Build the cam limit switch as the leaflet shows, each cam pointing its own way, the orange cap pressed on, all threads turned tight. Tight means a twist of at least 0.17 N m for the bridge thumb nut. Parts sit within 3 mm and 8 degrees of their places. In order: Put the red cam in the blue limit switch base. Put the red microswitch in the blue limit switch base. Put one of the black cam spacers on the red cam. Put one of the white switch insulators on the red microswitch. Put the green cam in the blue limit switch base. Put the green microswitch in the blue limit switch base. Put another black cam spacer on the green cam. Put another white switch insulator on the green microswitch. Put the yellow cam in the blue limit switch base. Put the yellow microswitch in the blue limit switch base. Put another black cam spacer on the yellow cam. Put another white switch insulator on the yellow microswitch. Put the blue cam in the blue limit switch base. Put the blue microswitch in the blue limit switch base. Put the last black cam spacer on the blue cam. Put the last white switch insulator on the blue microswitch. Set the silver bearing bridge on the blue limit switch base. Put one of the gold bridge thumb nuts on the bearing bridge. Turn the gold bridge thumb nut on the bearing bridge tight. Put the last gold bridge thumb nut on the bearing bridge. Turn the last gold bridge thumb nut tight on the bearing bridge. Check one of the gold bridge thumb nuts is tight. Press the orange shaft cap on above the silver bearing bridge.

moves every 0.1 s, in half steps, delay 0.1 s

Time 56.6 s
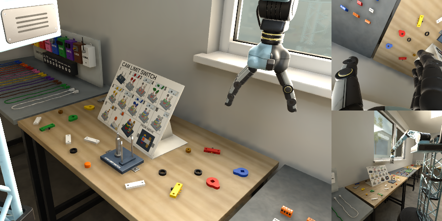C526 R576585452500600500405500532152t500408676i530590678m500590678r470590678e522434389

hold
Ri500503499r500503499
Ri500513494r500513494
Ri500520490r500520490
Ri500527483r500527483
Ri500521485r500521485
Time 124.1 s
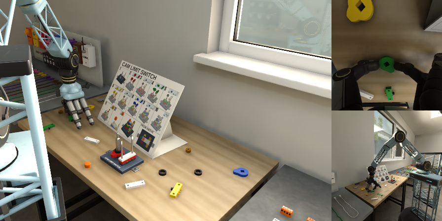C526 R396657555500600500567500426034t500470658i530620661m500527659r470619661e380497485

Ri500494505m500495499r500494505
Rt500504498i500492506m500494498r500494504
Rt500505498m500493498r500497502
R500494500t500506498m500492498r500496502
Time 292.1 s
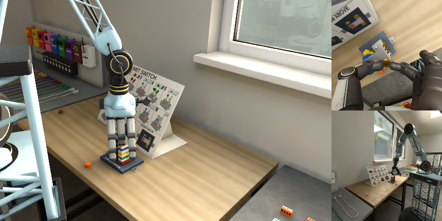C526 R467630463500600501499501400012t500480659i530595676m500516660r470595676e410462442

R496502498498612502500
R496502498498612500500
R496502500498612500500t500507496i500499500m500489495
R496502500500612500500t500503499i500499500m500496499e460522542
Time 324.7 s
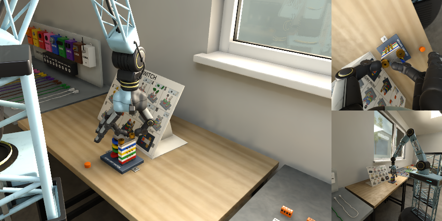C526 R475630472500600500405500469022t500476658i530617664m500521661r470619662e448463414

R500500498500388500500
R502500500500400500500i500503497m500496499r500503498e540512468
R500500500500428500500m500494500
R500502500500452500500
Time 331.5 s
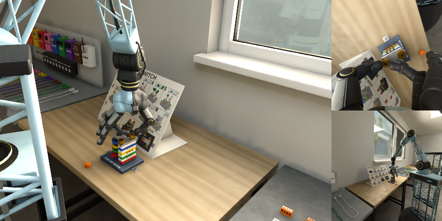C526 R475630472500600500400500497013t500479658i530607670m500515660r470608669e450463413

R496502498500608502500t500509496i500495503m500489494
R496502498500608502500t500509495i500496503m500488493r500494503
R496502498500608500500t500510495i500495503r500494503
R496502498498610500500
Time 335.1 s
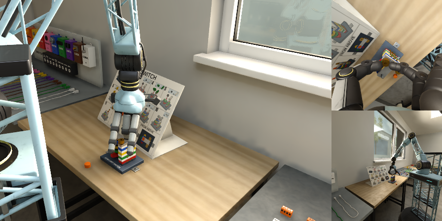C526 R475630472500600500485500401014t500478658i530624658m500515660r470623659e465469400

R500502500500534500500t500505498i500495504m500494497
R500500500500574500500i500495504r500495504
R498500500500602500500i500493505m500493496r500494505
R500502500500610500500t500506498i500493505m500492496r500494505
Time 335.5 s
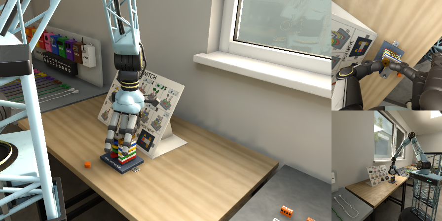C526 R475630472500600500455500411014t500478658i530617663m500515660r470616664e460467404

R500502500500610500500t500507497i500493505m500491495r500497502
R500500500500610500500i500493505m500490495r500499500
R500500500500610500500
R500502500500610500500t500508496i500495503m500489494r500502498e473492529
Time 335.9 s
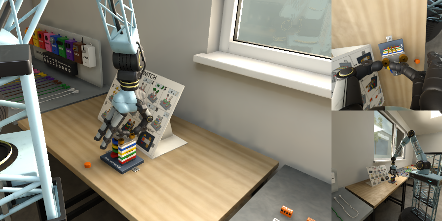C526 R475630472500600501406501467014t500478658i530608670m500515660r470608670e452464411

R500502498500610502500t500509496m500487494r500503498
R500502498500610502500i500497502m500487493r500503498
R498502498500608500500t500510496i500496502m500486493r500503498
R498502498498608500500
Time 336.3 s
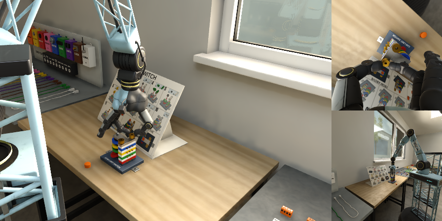C526 R475630473500600500409500541014t500478658i530604672m500515660r470607671e446463417

R498502498500610500500i500497502r500501499
R498502498500610502500i500496502
R498502498500608500500t500507497i500497501m500490495
R498502498500608500500t500502499i500500499m500497499r500503498
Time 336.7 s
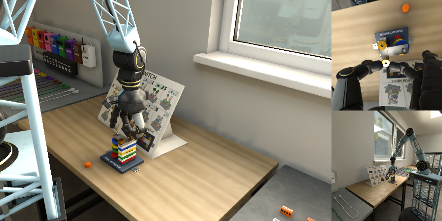C526 R476630473500600500461500592014t500478658i530599675m500515661r470604673e441462422

R496502498500602500500t500499500i500503498m500500499
R496502498500568500500t500499500i500503499m500501500
Rt500498500m500501500
Rt500498500m500502500r500503498
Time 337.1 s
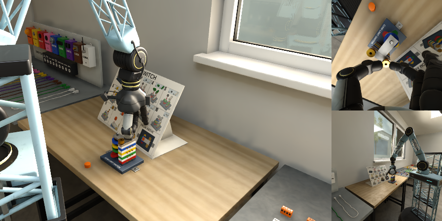C526 R475630473500600500518500598015t500478658i530602673m500516660r470604673e437461426

R500500500500500500500t500496500m500504500
Rt500497500m500505500
Rt500499500i500508495r500508494
R500500500500476500500t500501500i500514491r500510493
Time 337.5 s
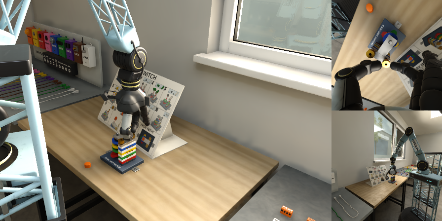C526 R475630473500600500518500598022t500475658i530602673m500520660r470604673e437462426

R498500500500434500500i500518488r500517488
R498500498500402500500i500514490r500514490
R498500498500390500500t500501500i500509492
R498500498500390500500i500505496r500505496e532504469
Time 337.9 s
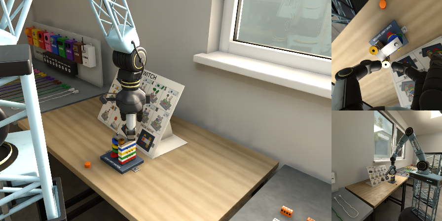C526 R475630472500600500471500596022t500476658i530621660m500522660r470617663e441462422

R498500498500392500500i500504496r500506494
R500500498500394500500i500503497
R498500498500392500500i500505496r500504496
R498500498500392500500i500503497r500503497
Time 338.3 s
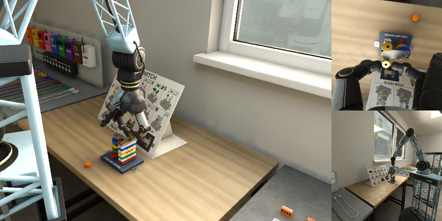C526 R475630472500600500413500550022t500476658i530620661m500522660r470620661e447463417

R500500498500392500500i500505496r500503497
R500500498500394500500i500504496
R502500498500394500500i500503497r500503497
R500500498500392502500r500503497e542516462
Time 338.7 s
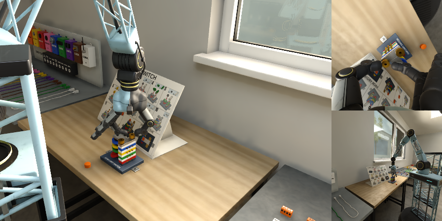C526 R475630472501600500403501477022t500476658i530624657m500522660r470618663e453464411

R502502498500392502500r500503497
R502502500500392500500t500501500m500498500r500508493
R500500500500392500500t500505500m500495500
R500500500500396500500m500495500
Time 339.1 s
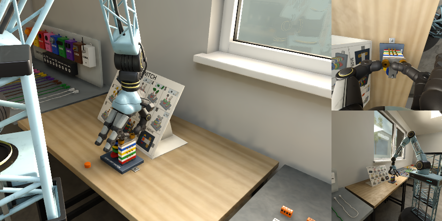C526 R475630472500600500446500416021t500477658i530625657m500521660r470619662e461468404

R502500498500428500500t500505500m500495500
R500500498500468500500t500499500m500495500r500503497
R496502498500494500500t500501498i500499501m500498498r500502498
Rt500504497i500494505m500493496r500499501
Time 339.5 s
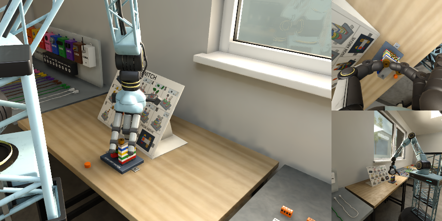C526 R475630472500600500485500401014t500479659i530625657m500516661r470622659e465469400

Rt500508495i500493506m500490493r500496503
R498500500500516500500i500492506m500489494r500493506e500498502
R498500500500556500500t500510496i500492506m500487494r500492506
R498500498500590500500i500492506r500492506
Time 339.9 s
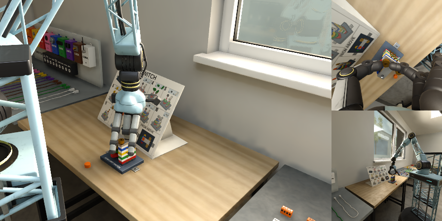C526 R475630472500600500478500402014t500479658i530617663m500516660r470616664e464469401

R498500498500608500500i500492505r500492505
R498500498500610500500t500509495i500492505m500487493r500494504
R498502498500610500500i500492505r500495503
R498502498500610500500i500492505r500494503
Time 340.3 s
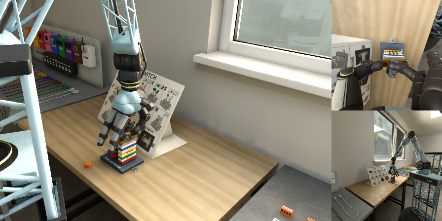C526 R475630472500600500419500441013t500479658i530607670m500515660r470607671e455465408

R498502498500610500500i500492505r500496502
R498502496498610500500i500493503r500496502
R498502496498610500500r500495502
R498500496500610500500
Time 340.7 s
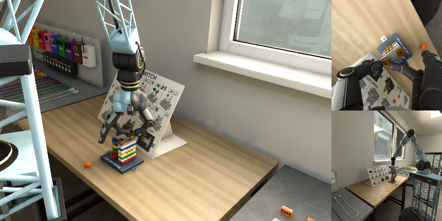C526 R475630472500600500401500513013t500479658i530597675m500515660r470602673e448463415

R498500498500610500500i500498501r500496502
R498500498500610500500r500496502
R498500498500610500500
R498500498500610500500m500488494
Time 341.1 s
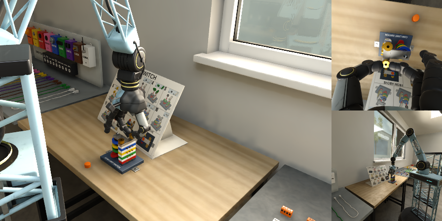C526 R475630472500600500437500577013t500479658i530595676m500515660r470596676e442462421

R498500498500610500500t500504498m500494497r500501500e477498521
R498500498500610500500t500499500i500501500m500499500r500502499
R498500498500588500500m500501500
R498502498500546500500t500498500
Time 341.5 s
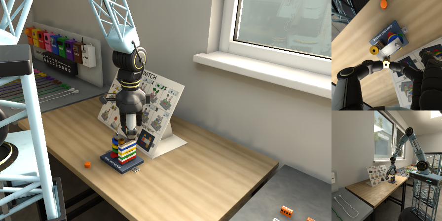C526 R475630472500600500506500600014t500480658i530596676m500517660r470596676e438461425

R500502498500514500500t500498500
Rt500497500m500501499
Rt500497500m500502499
Rm500502499
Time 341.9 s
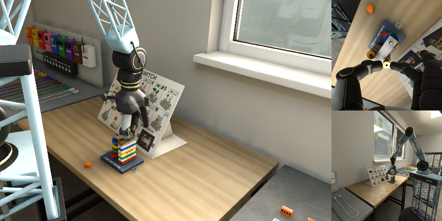C526 R475630472500600500518500598018t500477658i530596676m500518660r470597676e437462425

R500500500500494500500i500503498m500502500r500503498
R500500502500458500500i500515492m500502500r500515491
R500500502500418500500t500501500i500520488r500519489
R500500500500396500500i500519487r500519487
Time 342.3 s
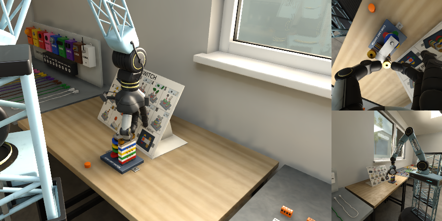C526 R475630472500600500500500600021t500476658i530605671m500521660r470605671e439462424

R500500498500392500500i500512491r500513491
R498500498500392500500i500509492r500509493
R498500498500392500500i500506495r500505496
R498500498500392500500r500502498
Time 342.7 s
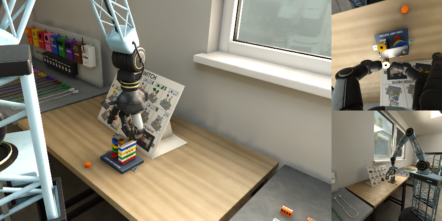C526 R474630472500600500432500573021t500477657i530621660m500521660r470623658e444462419

R500500498500392500500i500502498
R500500498500394500500r500502498
R500500498500394502500r500503497e538510464
R500500498500392502500
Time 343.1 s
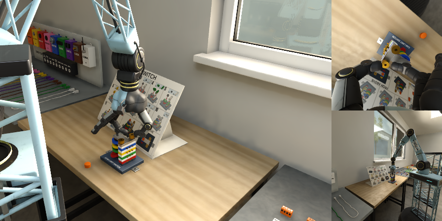C526 R474630472500600500400500507021t500477658i530624657m500521660r470622659e450464413

R502500498500392500500
R500500500500392500500
R498500500500394500500
R500500498500394500500m500498500r500503497
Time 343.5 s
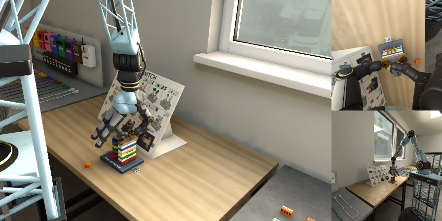C526 R475630472500600500423500436021t500476658i530624657m500521660r470622659e458466407

R502502498500392500500m500496500e548522458
R500500500500404500500
R502500500500442502500m500496500r500503497
R500500500m500496500
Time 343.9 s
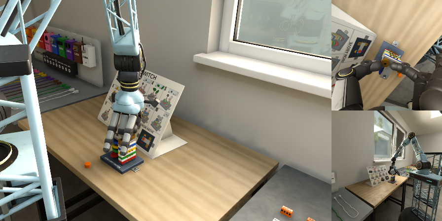C526 R475630471500600500482500402018t500476658i530624657m500518660r470622660e466470400

Rm500496500
Rt500502500i500500501m500499500r500503497
Rt500504499i500498502m500497498r500501499
Ri500495505r500499500
